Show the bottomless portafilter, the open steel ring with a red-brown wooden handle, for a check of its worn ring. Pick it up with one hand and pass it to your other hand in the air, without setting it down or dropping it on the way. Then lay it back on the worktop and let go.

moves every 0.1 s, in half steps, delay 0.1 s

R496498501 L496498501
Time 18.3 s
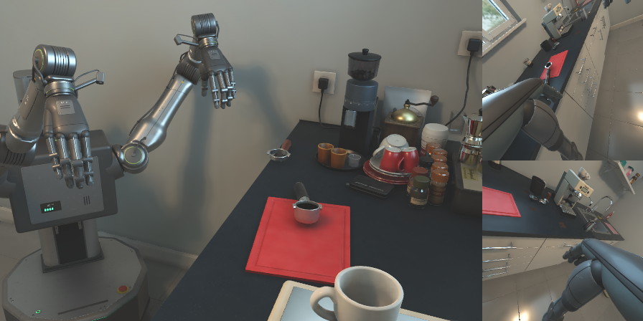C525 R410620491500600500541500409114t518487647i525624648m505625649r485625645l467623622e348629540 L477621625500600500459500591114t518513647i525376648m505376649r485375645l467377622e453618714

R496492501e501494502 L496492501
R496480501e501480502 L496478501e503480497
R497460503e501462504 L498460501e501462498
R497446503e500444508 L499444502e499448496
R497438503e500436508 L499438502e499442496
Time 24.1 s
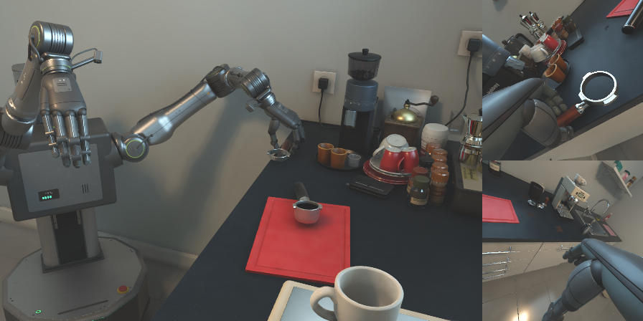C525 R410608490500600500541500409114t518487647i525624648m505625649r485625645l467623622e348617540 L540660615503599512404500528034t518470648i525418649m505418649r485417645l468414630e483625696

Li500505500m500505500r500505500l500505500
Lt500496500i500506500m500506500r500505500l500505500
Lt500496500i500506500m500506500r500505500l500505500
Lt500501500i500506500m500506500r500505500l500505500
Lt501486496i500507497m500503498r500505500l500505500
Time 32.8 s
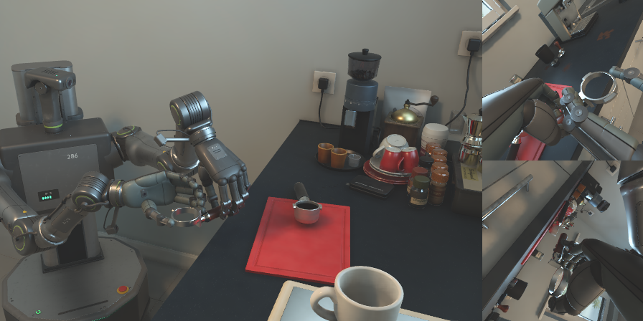C525 R470640474567498426574492567067t517511648i525598649m505595649r485596645l468596630e358691528 L490646489509600502436504577020t518464648i525426649m505426649r486427644l468429630e454653566

Rt501518499i500491500m500499500r500498500l500499500
Rt503534495i500483498m500498499r500501500l500502500 Lt500462484r500506498
Rt504546489i499475496m500494498r500501500l499500500
Rt504542490m500493498l500499500
Rt505542488i499469494m500493498r500496500l500496500
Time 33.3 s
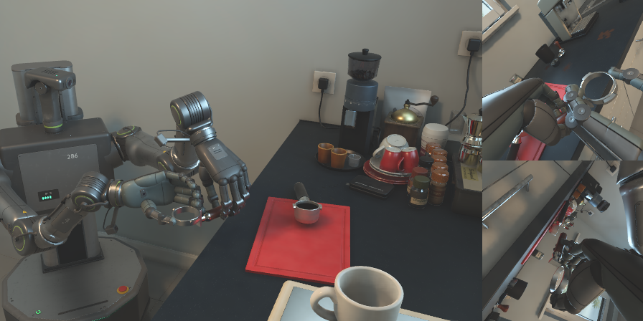C525 R470640474567498426574492567056t516518648i525599649m505586647r485591645l467593630e358691528 L490646489509600502436504577020t517463648i525426649m505426649r485427644l468429630e455653566

Rt506540489m500496499r500496500
Ri499468494l500497500
hold
Rt506538490
Rt506536491i499472496m500501501 Lt502462484
Rt506534492i499474496m500502501 L494496500500500500500t500480494i499512496m500506498r500503499
Rt506532493 Lt499500500i500501500m500501500r500501500
Rt505531493i499472496 Lt500501500i500499500m500499500r500499500l500499500
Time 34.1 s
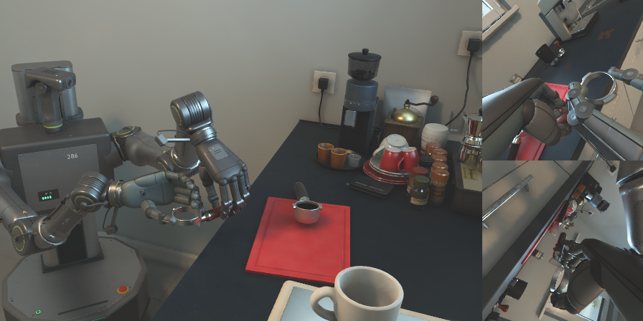C525 R470640474567498426574492567054t516519648i525599649m505582647r485587645l467589630e358691528 L490646489508600502436504577020t517464648i525426649m505426649r485426644l468429630e455653566

Rt505530493i499473496m500501500
L494496502t501499500i500499500m500499500r500498500l500498500
Rt504531493i498472496 Lt501500500i500499500m500499500r500498500l500498500
Rt505534492i498470495m500499500 Lt501504499i500496499m500495499r500495500l500494500
Rt505535492 Lt501507499i500492499m500492499r500492500l500490500
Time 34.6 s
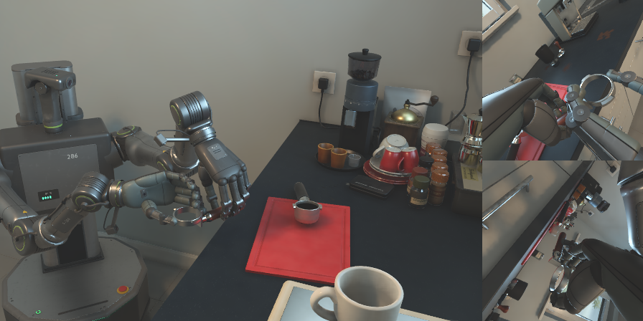C525 R470640474567498426574493567054t517519648i526600649m505583647r485587645l467589630e358691528 L490645489508600502436504577025t517466648i525423650m505423650r485424645l468427630e454652566

Rt505535491i498469494 Lt500507500i500492500r500492500l500489500
Ri498469495 Li500495500l499491500
Lt500501500i500499500
Lt500499500
Rt506533492 L497484503t500501500i500499500m500499500r500498500l500498500
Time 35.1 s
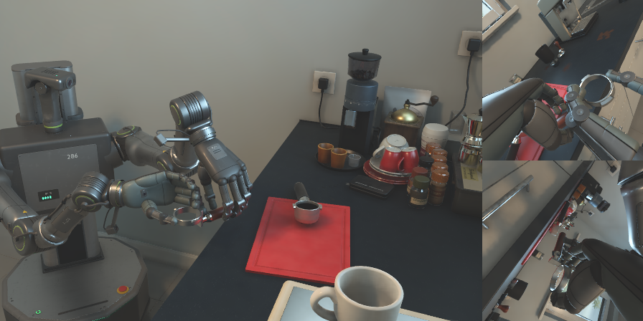C525 R470640474567498426574493567053t517520648i527600650m505582647r485587645l467589630e358691528 L490645489508600502436504577040t517473648i525416649m505416649r485415645l467413630e454652566

L495462503
L503438512t500502500i500498500m500498500r500498500l500497500
L520424528l500498500
R501498504500498500500 L544426546t501502500i500498500m500498500r500498500l500498500
R510502506500494500500 L564440559
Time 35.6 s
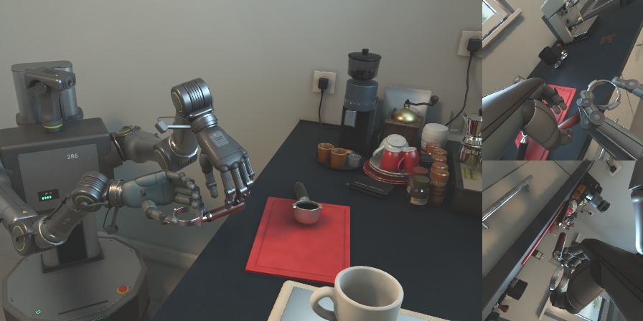C525 R470640474567498426574493567053t518520648i527600650m505582647r485587645l467589630e358691528 L491636491508600502436503577043t517475648i525414649m505414649r485413645l467410630e452644567

R519506507502488499500 L569454564
R523508510501484498500 L566466561
R528512513503480497500 L548474547
R533514516502478499500 L524484529
R537518515504476499500
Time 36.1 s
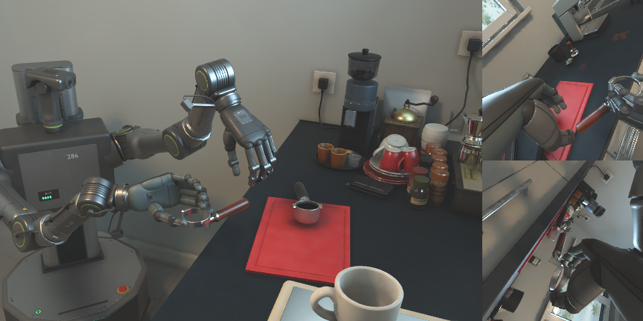C525 R476643476574498433567492574053t518520648i527600650m505582647r485587645l467589630e358689528 L505628502508600502436504577046t518476648i525412649m505413649r485412645l467410630e459635575

R538522517502476499500
R535526513504476499500
R531528514501478498500
R526528512501482498500
R520526511502486499500
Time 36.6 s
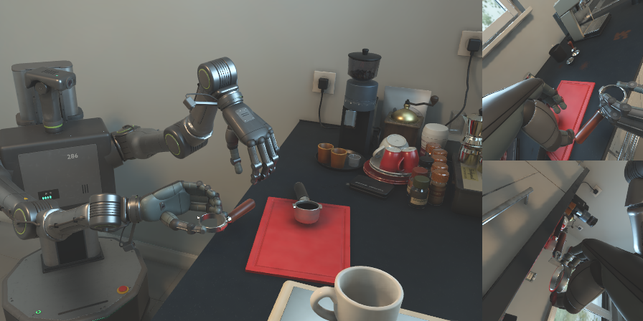C525 R484648479584499446554491584053t518520648i527600650m505582647r485587645l467589630e360679529 L505628503508600502436504577046t518476648i525412649m505413649r485412645l467410630e459635576

R511518510502490499500
hold
hold
hold
hold
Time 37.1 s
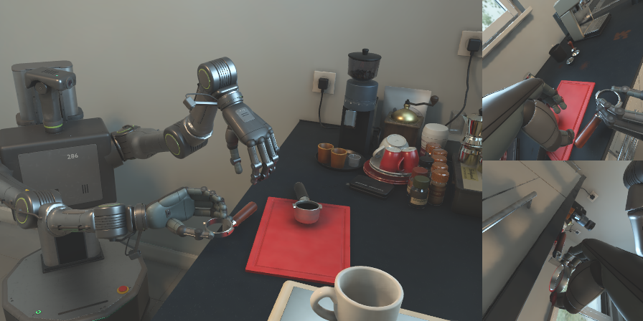C525 R487652480587499451549490587053t518520648i527600650m505582647r485587645l467589630e362672531 L505628503508600502436504577046t518476648i525412649m505413649r485412645l467410630e459635576

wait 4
L497498505
hold
hold
hold
R493504504
R493510504
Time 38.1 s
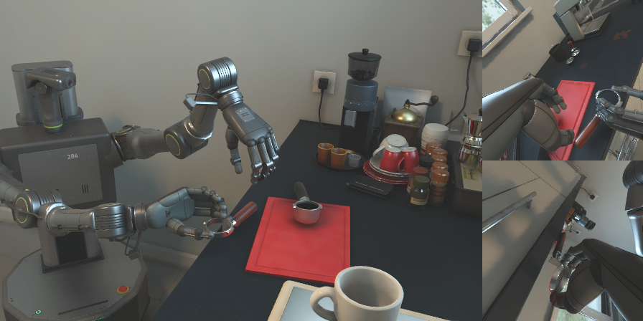C525 R487652480587499451549490587053t518520648i527600650m505582647r485587645l467589630e362672531 L505628503508600502436504577046t518476648i525412649m505413649r485412645l467410630e460635576

R493516504500498500500
R493514506t506533492i497468494
R493512506
R493508504
R493506504
